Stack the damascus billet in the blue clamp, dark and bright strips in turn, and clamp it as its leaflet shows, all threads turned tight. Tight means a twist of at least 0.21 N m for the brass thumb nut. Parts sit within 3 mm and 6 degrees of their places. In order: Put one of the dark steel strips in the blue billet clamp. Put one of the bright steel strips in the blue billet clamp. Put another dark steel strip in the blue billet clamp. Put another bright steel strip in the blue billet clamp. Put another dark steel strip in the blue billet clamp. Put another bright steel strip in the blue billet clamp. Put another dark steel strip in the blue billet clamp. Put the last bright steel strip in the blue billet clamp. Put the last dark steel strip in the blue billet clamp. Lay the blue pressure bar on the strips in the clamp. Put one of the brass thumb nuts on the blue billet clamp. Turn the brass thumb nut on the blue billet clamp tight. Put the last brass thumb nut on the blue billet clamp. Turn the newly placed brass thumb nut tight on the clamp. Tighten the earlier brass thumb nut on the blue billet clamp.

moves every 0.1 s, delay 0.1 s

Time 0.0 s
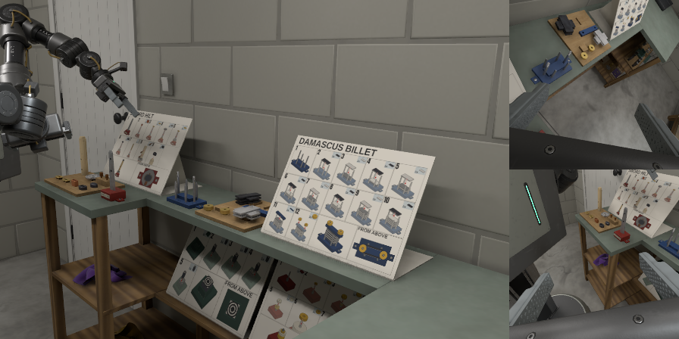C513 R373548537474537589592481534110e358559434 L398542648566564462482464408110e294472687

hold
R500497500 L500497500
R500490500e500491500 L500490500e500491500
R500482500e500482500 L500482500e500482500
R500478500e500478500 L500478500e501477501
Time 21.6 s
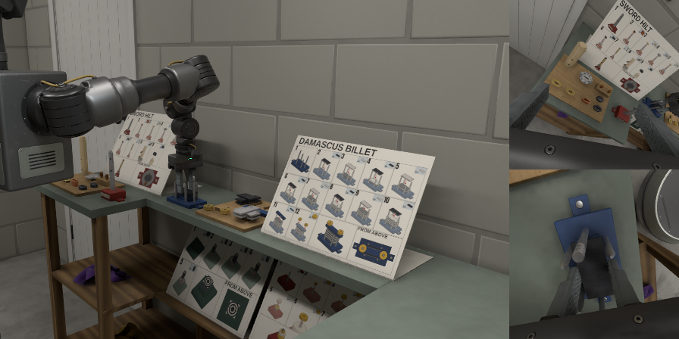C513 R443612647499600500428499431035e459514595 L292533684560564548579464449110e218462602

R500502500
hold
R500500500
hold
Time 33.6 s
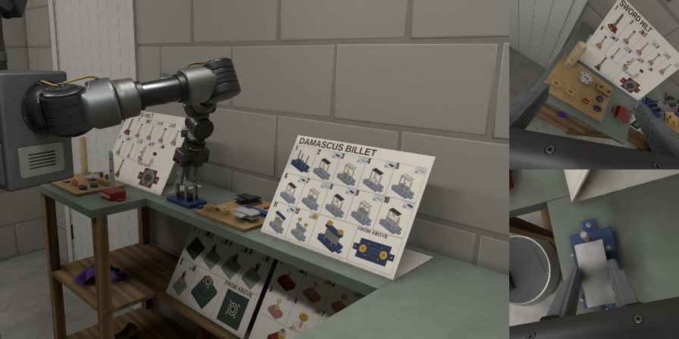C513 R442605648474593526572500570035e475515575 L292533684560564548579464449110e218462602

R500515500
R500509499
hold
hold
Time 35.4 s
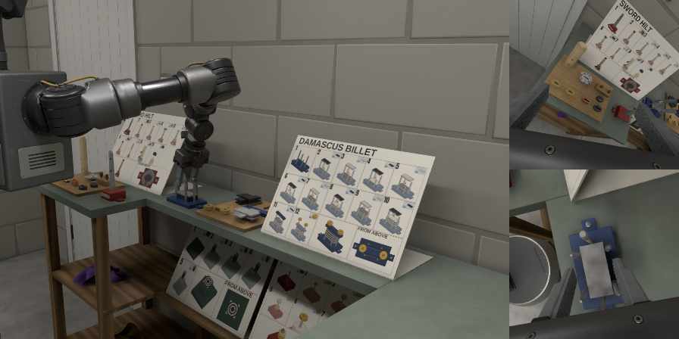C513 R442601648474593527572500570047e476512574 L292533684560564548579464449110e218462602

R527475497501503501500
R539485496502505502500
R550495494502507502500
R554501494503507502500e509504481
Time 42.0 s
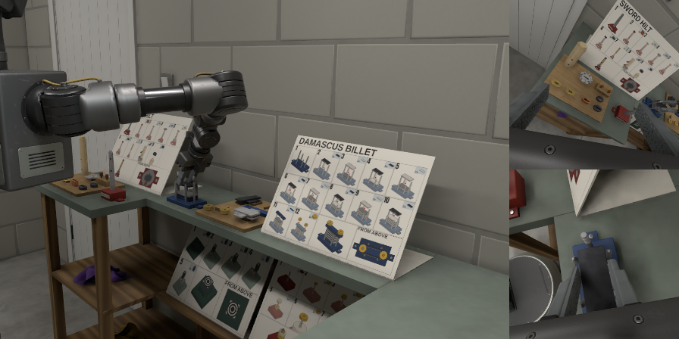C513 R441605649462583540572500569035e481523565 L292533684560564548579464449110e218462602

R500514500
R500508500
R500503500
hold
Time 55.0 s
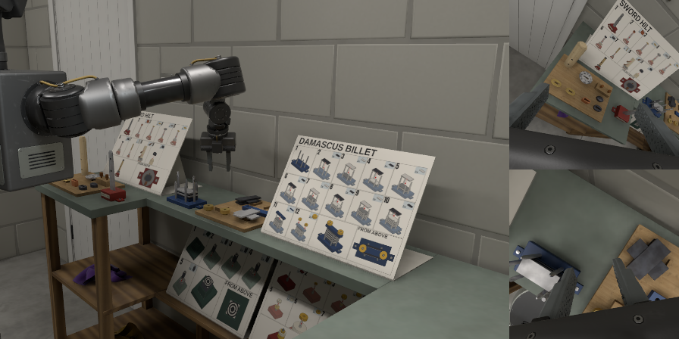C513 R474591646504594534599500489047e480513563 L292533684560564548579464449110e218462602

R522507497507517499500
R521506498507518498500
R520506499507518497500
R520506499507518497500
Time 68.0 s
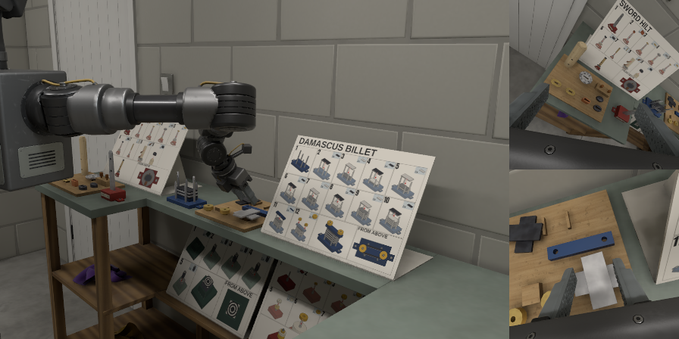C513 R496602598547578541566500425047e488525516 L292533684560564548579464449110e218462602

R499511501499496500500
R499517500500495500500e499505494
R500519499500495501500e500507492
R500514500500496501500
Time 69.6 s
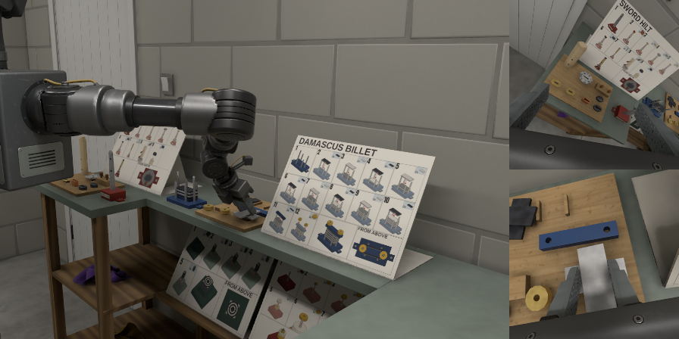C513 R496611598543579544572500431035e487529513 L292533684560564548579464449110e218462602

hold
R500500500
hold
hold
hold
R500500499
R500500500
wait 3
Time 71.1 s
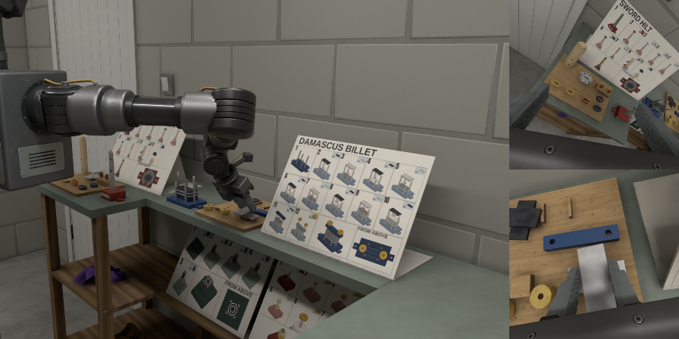C513 R496607598541579546575500434035e487528511 L292533684560564548579464449110e218462602

R486478513500481500500
R481483519500480500500
R476487524500480500500
R473488527500480500500
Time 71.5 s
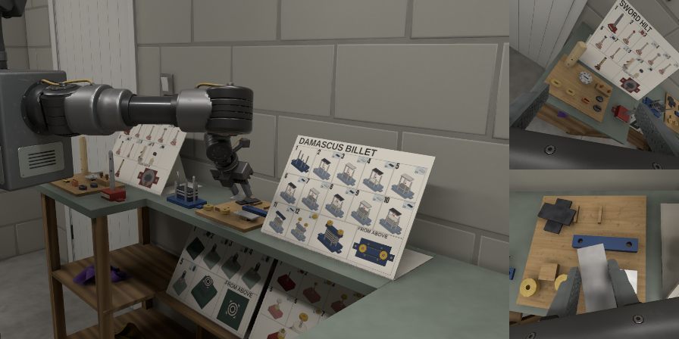C513 R489597604526579555591500458035e486525509 L292533684560564548579464449110e218462602

R473489526501480500500e503492517
R473489525501480500500
R472489525500479500500
R473489525500480500500 L500499500
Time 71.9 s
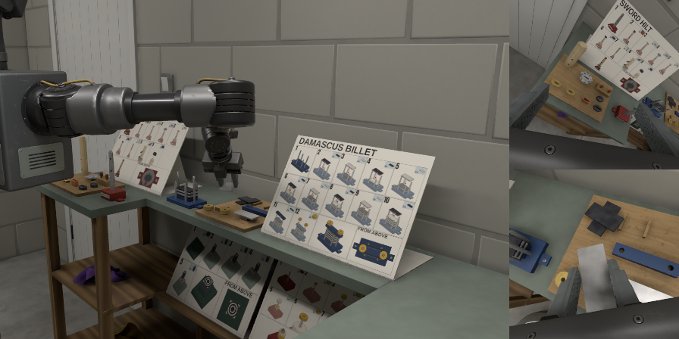C513 R479594614511579561598499482035e487523514 L292533684560564548579464449110e218462602

R473490526500480500500
R473491526500480500500
R472491526500480500500 L499500500
R472493526500480501500e500493530
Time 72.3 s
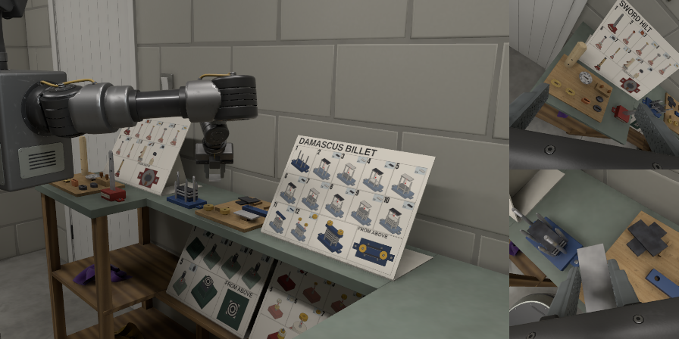C513 R467589625493579561599499512035e488520524 L292533684560564548579464449110e218462602

R472495526501480501500e498493533
R472497526501480500500
R472498525500480500500
R472499525500480500500
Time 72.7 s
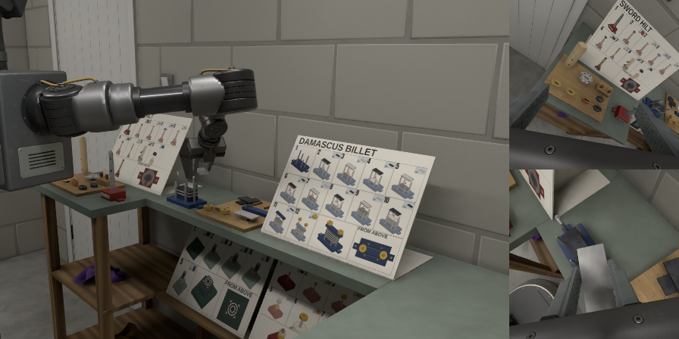C513 R455587636475579557592500540035e487518538 L292533684560564548579464449110e218462602

R473500525500481500500
R477502521500484500500
R482505517500487500500
R490507510501492500500
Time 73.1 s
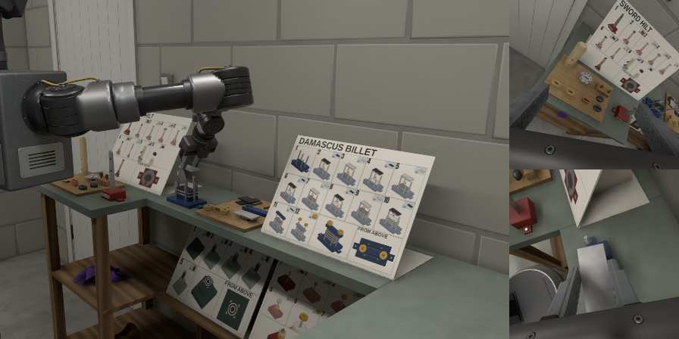C513 R444588646461579547577500564035e485517553 L292533684560564548579464449110e218462602

R496507504
R499504500
R500501499500500500500
hold
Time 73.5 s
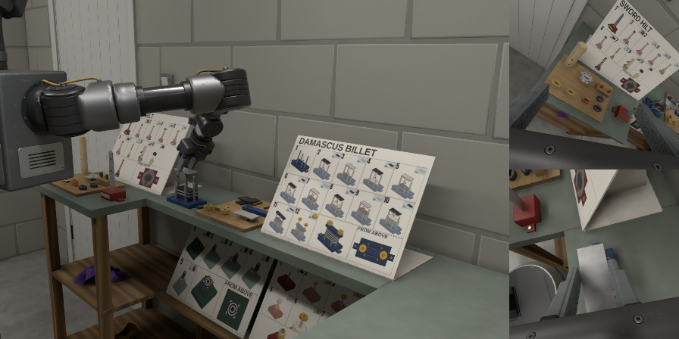C513 R441591649458579545572500569035e483519558 L292533684560564548579464449110e218462602

hold
R500501501
R500503501
R500507500
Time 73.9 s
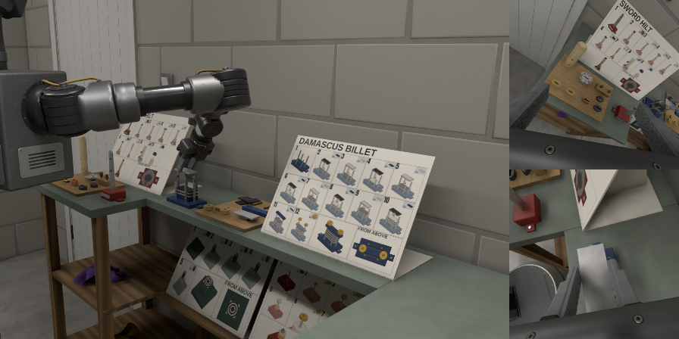C513 R441591649458579545572500569035e483519558 L292533684560564548579464449110e218462602

R500511499500500501500
R500517499 L501500500
R501521500
R501524500
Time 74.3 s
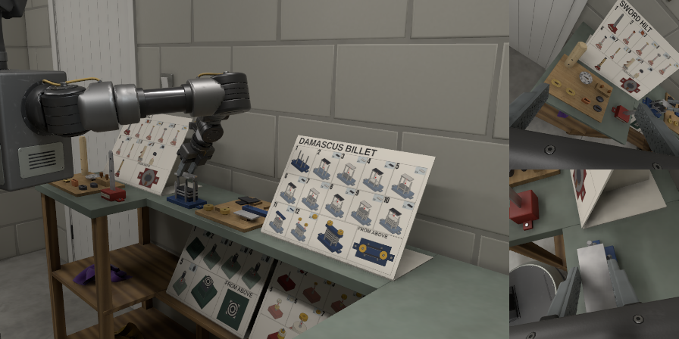C513 R441595649457578545572500569035e484522558 L292533684560564548579464449110e218462602

R500523499e499509504
R499516499e499505503
R500509500e499504502
hold
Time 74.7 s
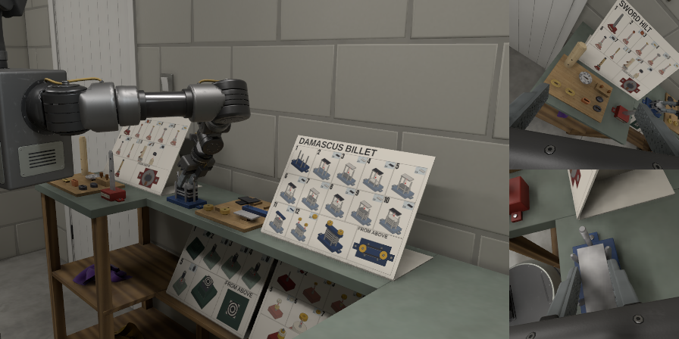C513 R442605649457578545572500569035e483527560 L293533684560564548579464449110e218463602

hold
R499501500 L499501499
L499500500
R499500500500500500512
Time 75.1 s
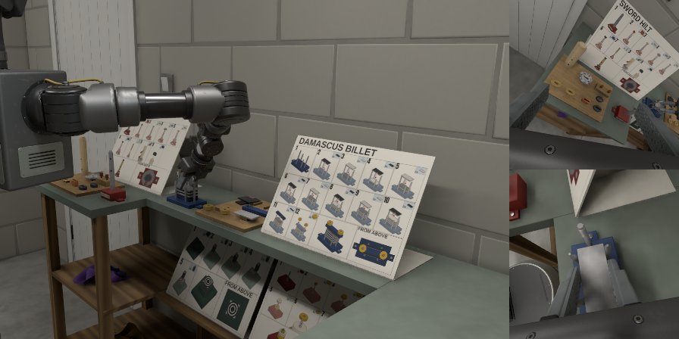C513 R442605649457578545572500569035e483527560 L292533684560564548579464449110e218462602

R500500500
hold
hold
hold
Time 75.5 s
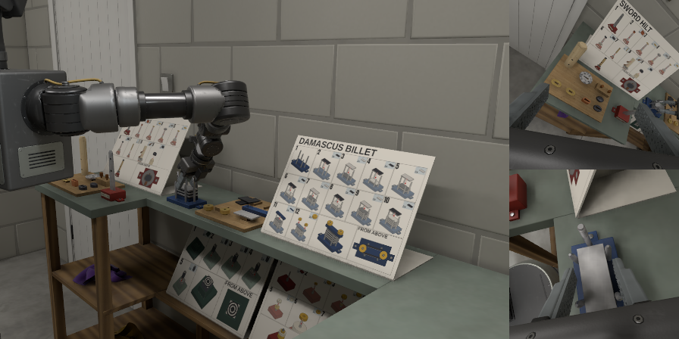C513 R441605649457578545572500569047e483527560 L292533684560564548579464449110e218462602

hold
R500493500
R500484500
R502471500
R507463499
R519466497499502499500
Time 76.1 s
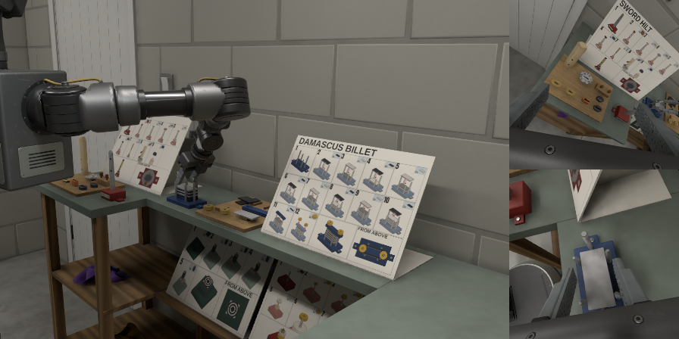C513 R442599649457578545572500569047e483523559 L292533684560564548579464449110e218462602

R533476496498504498500
R546490494497506498500
R554500494497507497500
R557509493497507497500 L501500500
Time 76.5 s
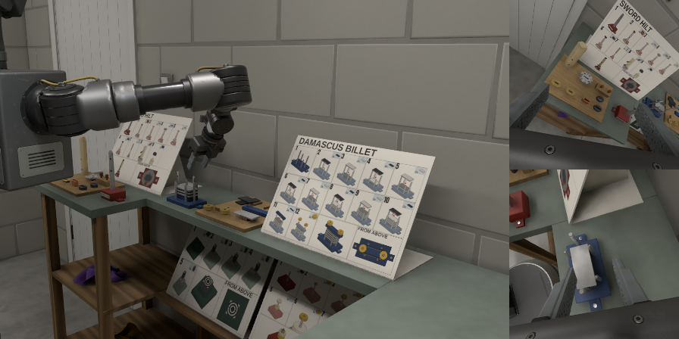C513 R457589647462581545577500564047e484516553 L292533684560564548579464449110e218462602

R556514494497507497500
R556518494497508497500
R554520495497508497500
R546524494497508497500
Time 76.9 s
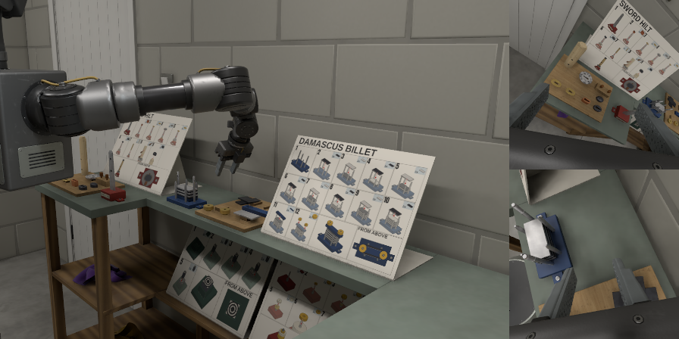C513 R481595644470584546583499555047e485519554 L292533684560564548579464449110e218462602

R535525496497507498500
R522521497497505498500
R509515500498503498500
R502508500
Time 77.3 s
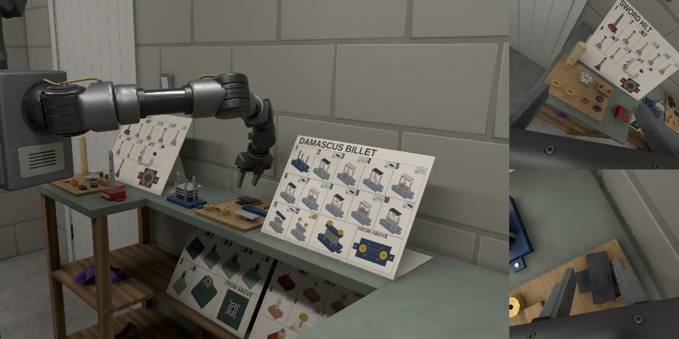C513 R494604643476587544588499548047e484523557 L293533684560564548579464449110e218462602

hold
R500500500
hold
hold
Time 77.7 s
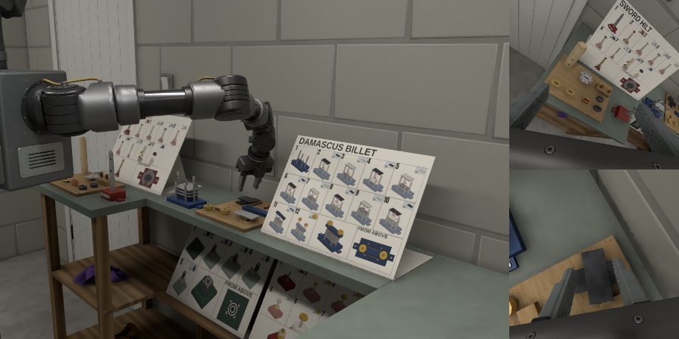C513 R494605643477587544588499548047e484524557 L292533684560564548579464449110e218462602

hold
R499505500
R499510499501501500500
R500517499
R500519499
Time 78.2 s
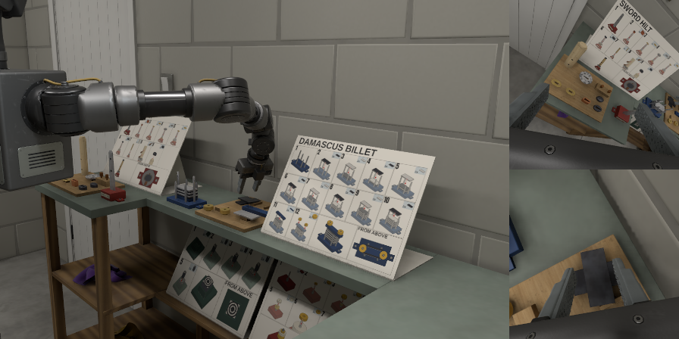C513 R494609643478587545588499547047e484526557 L292533684560564548579464449110e218462602

R500516500
R500509500
R500504500
hold
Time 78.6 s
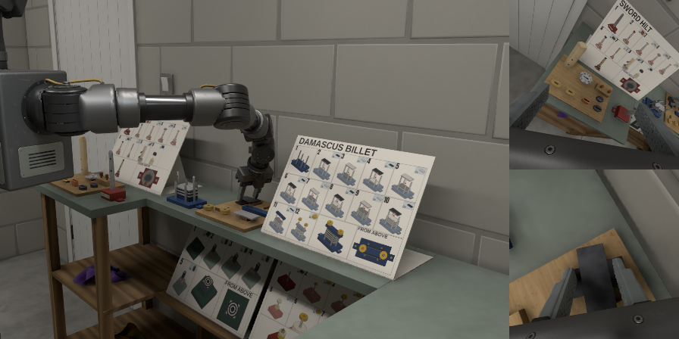C513 R494614643478587545588499547047e484529558 L292533684560564548579464449110e218462602

hold
hold
R500500500500500500460
R500500500500500500460
R500500500500500500460
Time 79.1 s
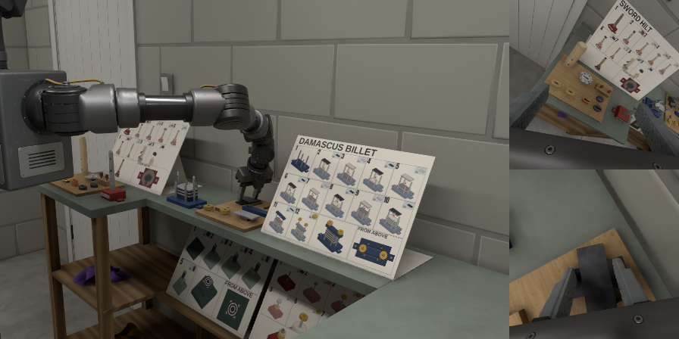C513 R494614643478586545588499547045e484529558 L292533684560564548579464449110e218462602

R500500500500500500463
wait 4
R500495500
R499489500500499500500
R496477500501498500500
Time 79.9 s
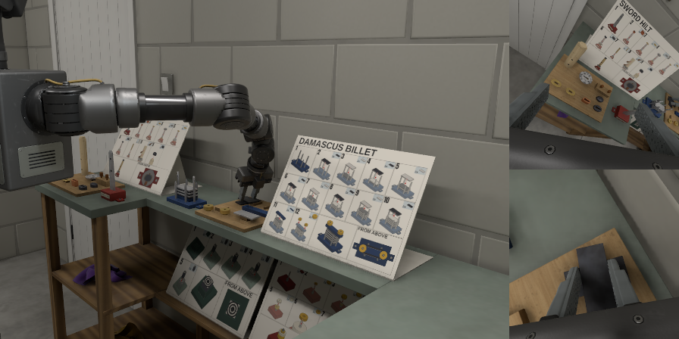C513 R494614643478587545588499547035e484529558 L292533684560564548579464449110e218462602

R490468501501496501500e500476496
R478463502501494501500e499474496
R466464504500493501500e499478496
R456466505500493501500
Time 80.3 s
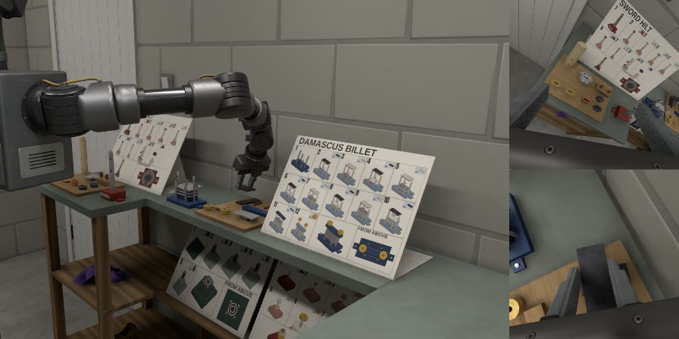C513 R490602643475586545586499551035e484521556 L292533684560564548579464449110e218462602

R451470506501493501500
R448477506501493501500
R446485506501493502500
R444492507500493502500
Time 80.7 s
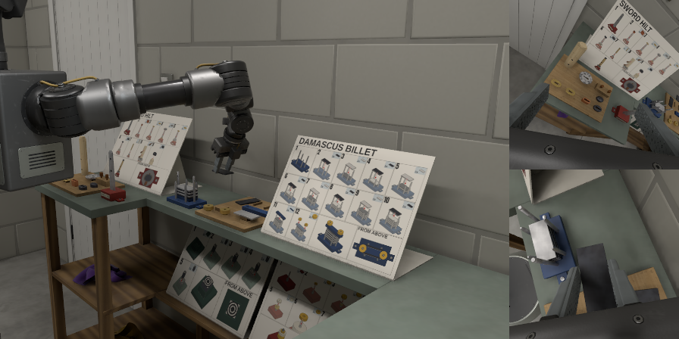C513 R470590646470585543580499560035e484514555 L292533684560564548579464449110e218462602

R445497507500493501500
R451502506501494501500
R462506504501495501500
R477507503e497501509
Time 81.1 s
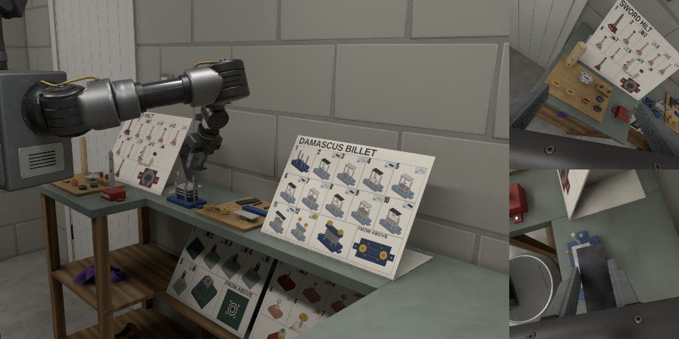C513 R445589648464584540574499568035e482514561 L292533685560564548579464449110e218462602

R490507501
R497504500500499501500
hold
hold
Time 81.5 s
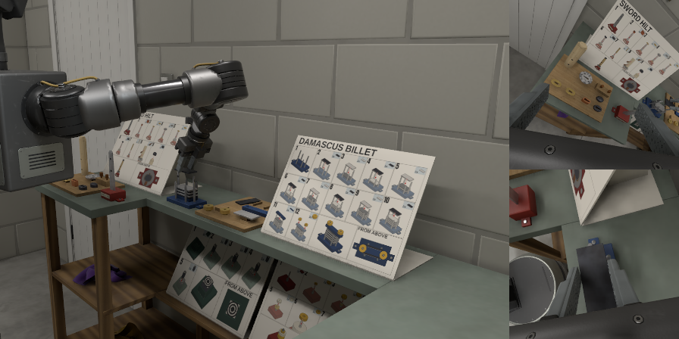C513 R441591649463584539572500569035e481515562 L292533684560564548579464449110e218463602

R501501500
R501503500500500499500
R500507500
R500510500
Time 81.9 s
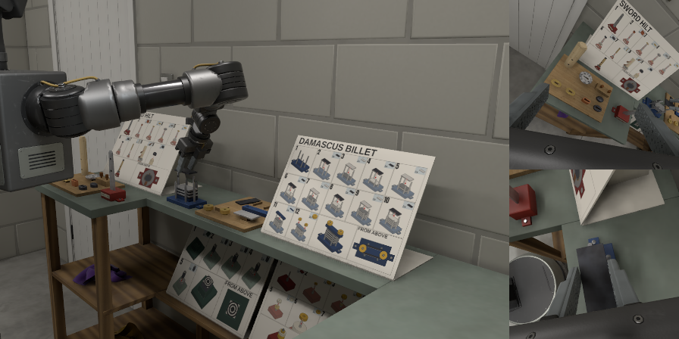C513 R441592649463584539572500569035e481515563 L292533684560564548579464449110e218463602

R501515500
R501519500
R500522499
R500521499
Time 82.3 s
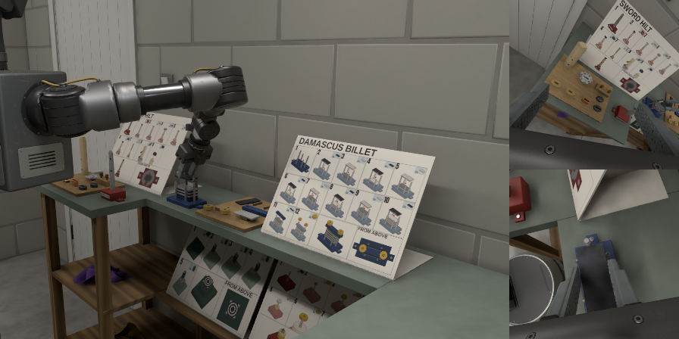C513 R441599649463584539572500569035e481520564 L292533684560564548579464449110e218463602

R500515500
R500508500
R500503500
hold
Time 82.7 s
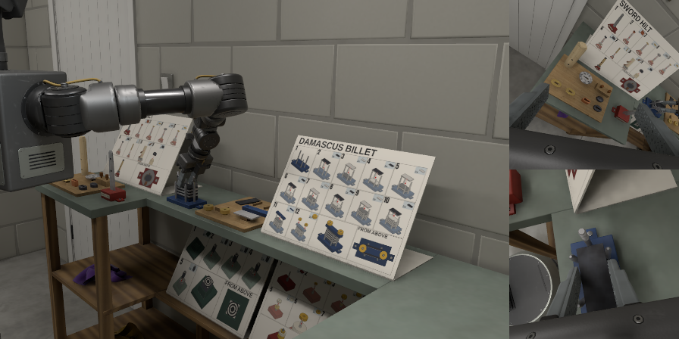C513 R441604649463584539572499569035e481523564 L292533684560564548579464449110e218462602

R500501500
L500500500
R500501500500500500511
hold
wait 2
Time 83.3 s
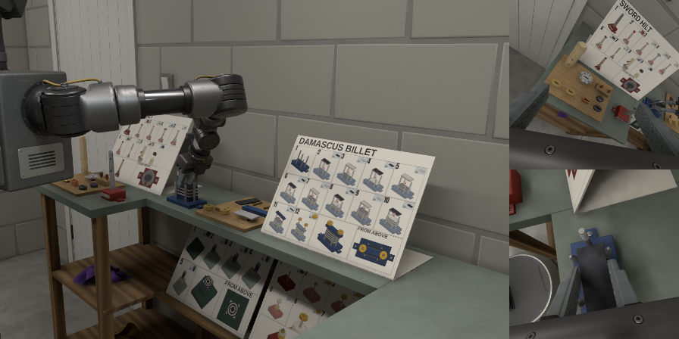C513 R441604649463584540572500569037e481523564 L292533684560564548579464449110e218463602

hold
hold
R500493500
R500485500
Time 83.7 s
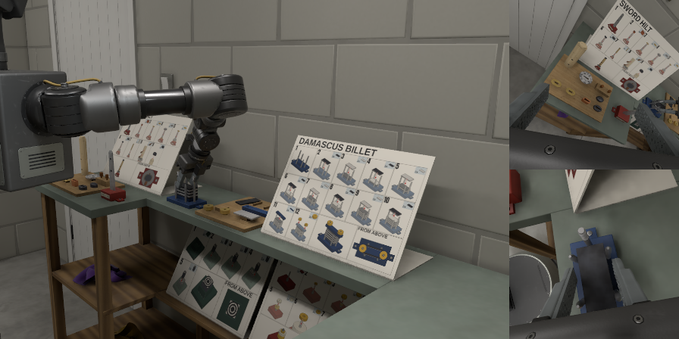C513 R441605649463584539572500569046e481523565 L292533684560564548579464449110e218463602

R501473498499500499500
R504466495
R513469487497500498500
R522478478495500496500
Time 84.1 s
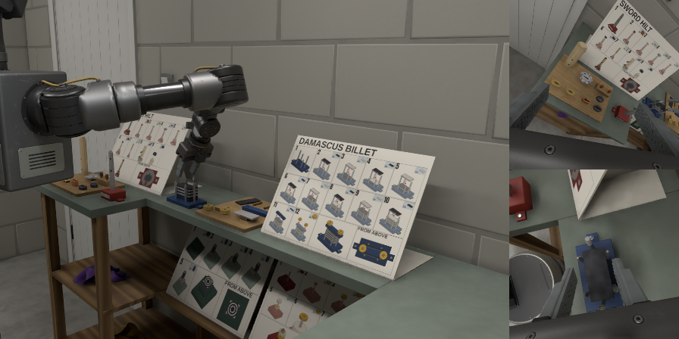C513 R444592646464585538572500569046e482515561 L292533684560564548579464449110e218463602

R531488469494499494500e503479479
R538497463493499493500
R540504460491499492500
R540508461491499492500
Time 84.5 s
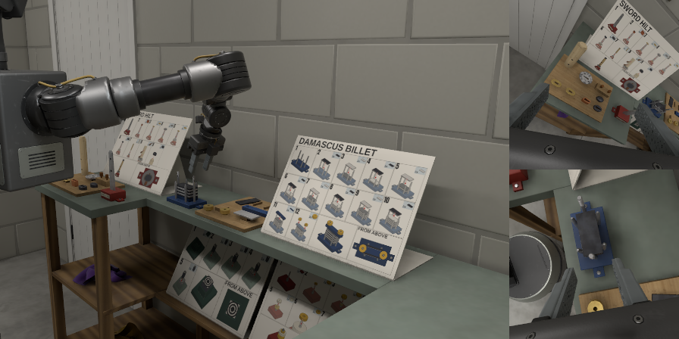C513 R456589634471591530572499570046e483509554 L292533684560564548579464449110e218463602

R539510462491499492500
R539512461491500492500
R540512460492500492500
R541512460492499492500
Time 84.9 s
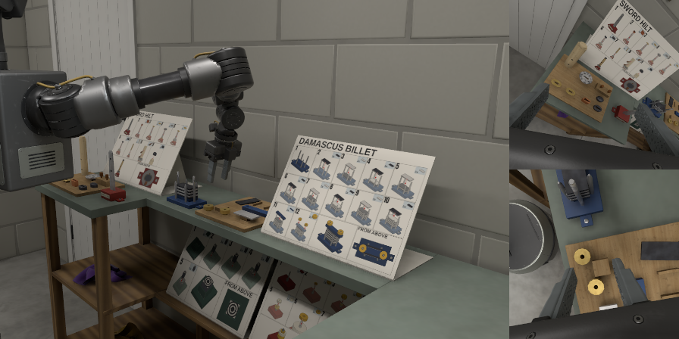C513 R475594616483597517571500570046e485507544 L292533684560564548579464449110e218463602

R540512461492499492500
R538512463491500491500
R532516468491500492500
R524518477493499493500
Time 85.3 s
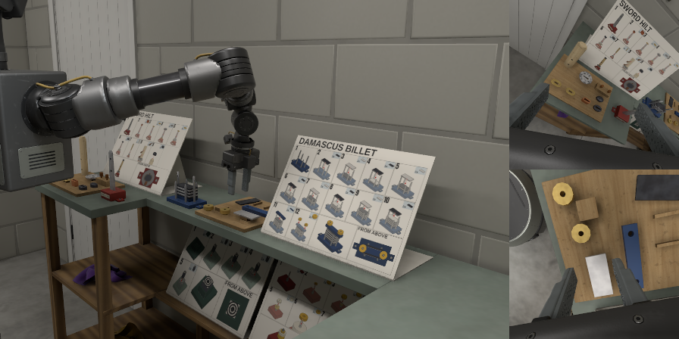C513 R489598602493600507570500571046e485507540 L292533684560564548579464449110e218463602

R514517487495499494500
R506513494496500496500
R502507499
R500503499499500499500 L500500500
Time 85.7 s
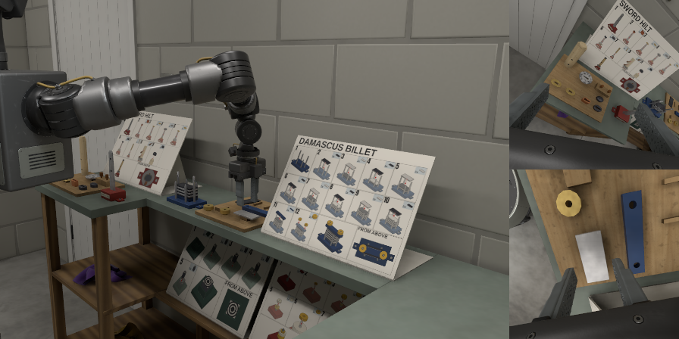C513 R495605597500600500570500571046e486510541 L292533684560564548579464449110e218463602

hold
hold
R500505501500501500497
R500510502500502500500
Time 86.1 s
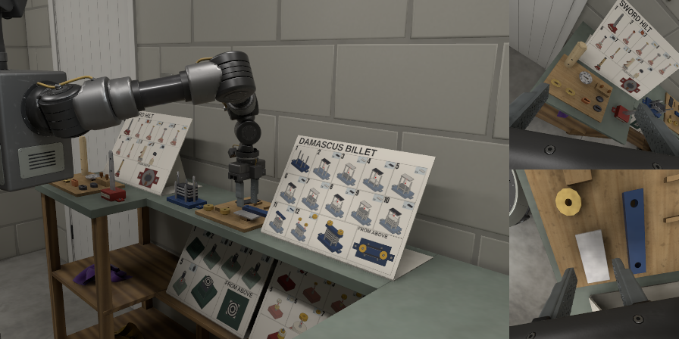C513 R495605597500600500570500571046e486510542 L292533684560564548579464449110e218462602

R500516502500502500500e503516500
R500519501501502500500e504521498
R500516499e502515500
R500509500e501507500
